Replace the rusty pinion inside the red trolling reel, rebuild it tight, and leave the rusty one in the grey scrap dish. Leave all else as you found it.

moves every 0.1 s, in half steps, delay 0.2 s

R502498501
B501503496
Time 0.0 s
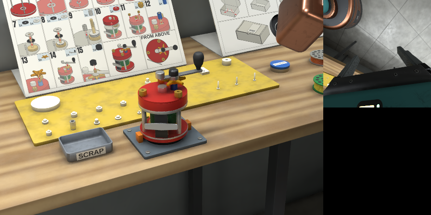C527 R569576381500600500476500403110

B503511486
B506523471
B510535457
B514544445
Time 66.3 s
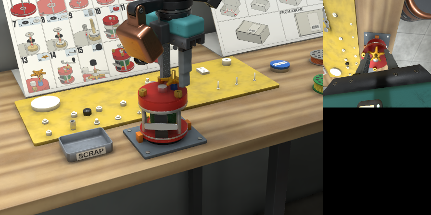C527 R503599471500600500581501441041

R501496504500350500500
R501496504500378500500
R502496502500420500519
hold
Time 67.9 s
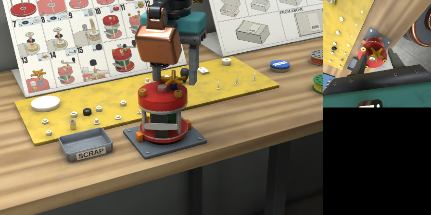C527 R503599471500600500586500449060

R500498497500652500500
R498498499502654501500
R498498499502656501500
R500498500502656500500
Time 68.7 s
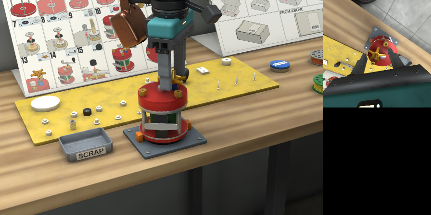C527 R502599471500600500444500417060

R500498503502656501500
R503498504502656501500
R503498503502656500500
R504498502500658500500
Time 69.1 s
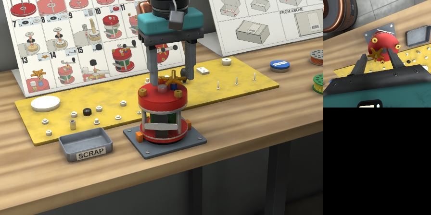C527 R501599472500600500401500486060

R505498503500658500500
R503496503500658500500
R504496502500658500500
R504496501500644500500
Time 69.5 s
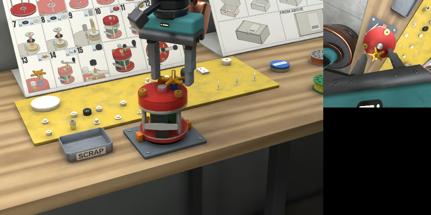C527 R502599472500600500424500565060

R504498500500602500500
R504498501500556500476
R504498501
hold
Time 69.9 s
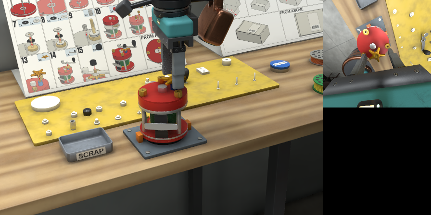C527 R502599472500600500484500599060

hold
R502498500500486500500
R502498498500444500500
R500496498500400500500
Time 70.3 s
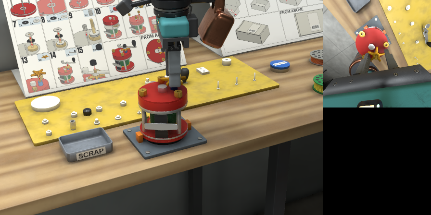C527 R502599473500600500488500599042

R500496498500366500500
R501496498500352500500
R501496498500346500500
R501496498500344500500
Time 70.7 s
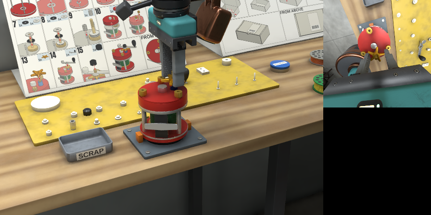C527 R501599472500600500435500576042

R502496496500342500500
R503496496500342500500
R503496497500342500500
R504496498500342500500
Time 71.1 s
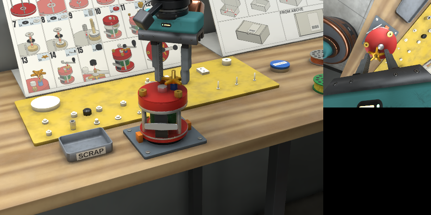C527 R501599472500600500401500513041

R504496499500342500500
R503496499500342500500
R504496498500342500500
R504496499500342500500
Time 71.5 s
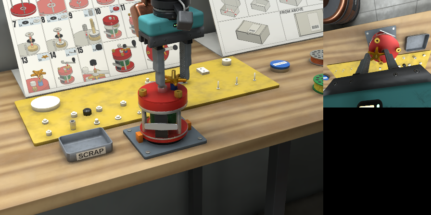C527 R502599471500600500424500435041

R504496500500342500500
R504496501500344500500
R504496501500346500500
R504496502500348500500
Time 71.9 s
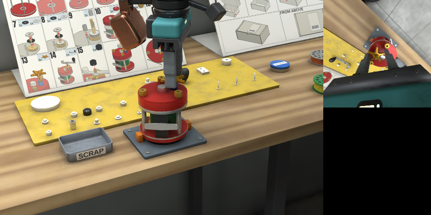C527 R502599471500600500508500400041

R504496501500348500500
R504496502500350500500
R503496503500350500500
R501496502500350500500
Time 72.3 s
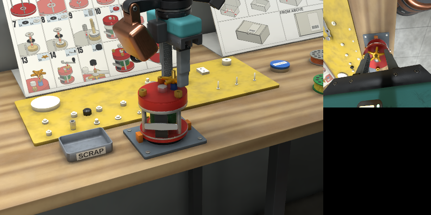C527 R503599472500600500577500437041

R501496502500350500500
R501496502500352500500
R500496502500386500500
R502496500500428500500
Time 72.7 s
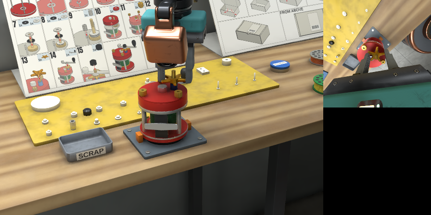C527 R503599472500600500600500501041

hold
hold
hold
hold
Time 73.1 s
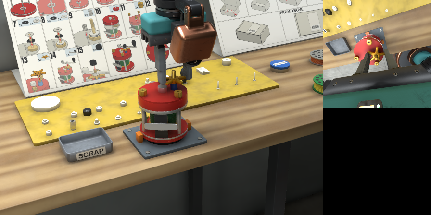C527 R503599472500600500591500540041

R501498498500502500519
hold
hold
R502498501
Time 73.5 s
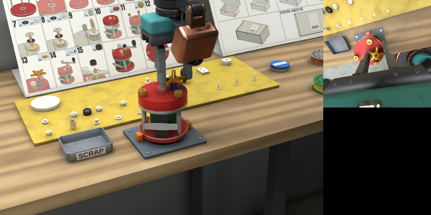C527 R503599472500600501591500541061

R503496499500502500500
R503496499500536500500
R503496497500578500500
R503498497500618500500
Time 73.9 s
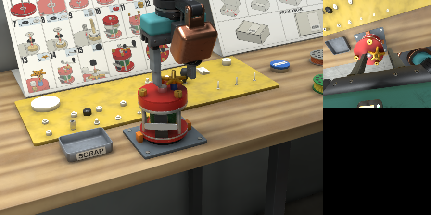C527 R502599472500600501593500538060

R503498497500638500500
R502498496500646502500
R502498498500648502500
R501496498501650502500
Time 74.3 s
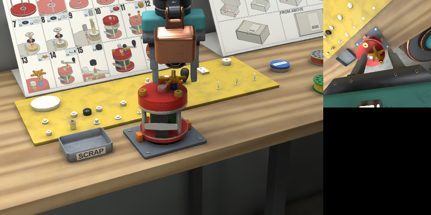C527 R502599472501600500596500473060

R501496497500650500500
R499498498500652500500
R498498499500654500500
R498498499500656500500
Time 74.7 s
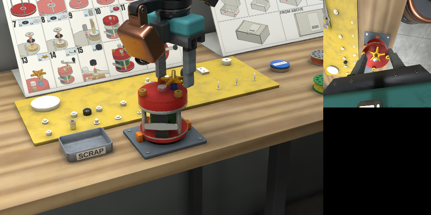C527 R502599471501600500548500412060

R500496500502656501500
R500496500502656500500
R500498500502656502500
R501498502501656502500
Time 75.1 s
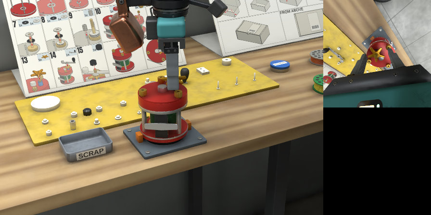C527 R502599471501600500478500402060

R501498502501658502500
R500496503500658500500
R500496503500658500500
R501498503500658500500
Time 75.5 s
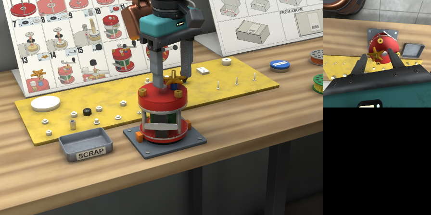C527 R501599472500600500408500460060

R504498503500658500500
R504498504500656500500
R505498503500656500500
R505498502500656500500
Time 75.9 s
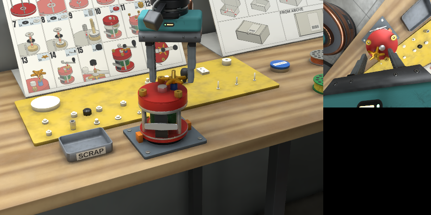C527 R501599472500600500405500532060

R506498501500658500500
R504496501500636500500
R503496502500594500500
R504496501500548500476
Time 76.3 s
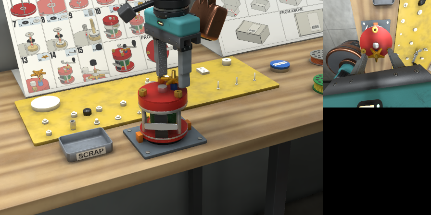C527 R502599472500600500469500595060

hold
hold
hold
R502498500500480500500
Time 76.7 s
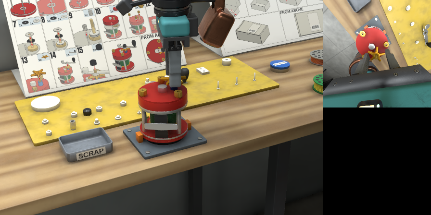C527 R502599473500600500489500599042

R502498500500436500500
R500498498500392500500
R500498498500362500500
R501498498500348500500
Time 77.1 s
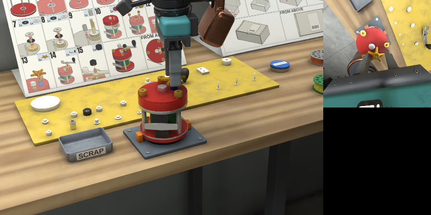C527 R502599472500600500473500596041

R499498497500344500500
R500498497500344500500
R500498497500344500500
R503498497500342500500
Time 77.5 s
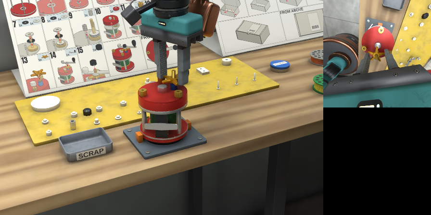C527 R501599472500600500408500539041

R504498497500342500500
R504498498500342500500
R505498497500342500500
R503498497500342500500
